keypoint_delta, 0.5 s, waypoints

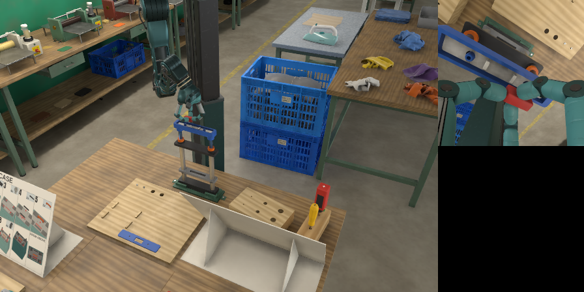R -130 789 1278, -1 100 0, -89 -1 45, 16, tips 0 -15 135, 15 9 136, -14 8 137. Base. Camera 1166, -1 59 81, 100 2 0

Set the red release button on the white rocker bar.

R510504487502499505530501491t500501500i496498497m504498497 B501500500
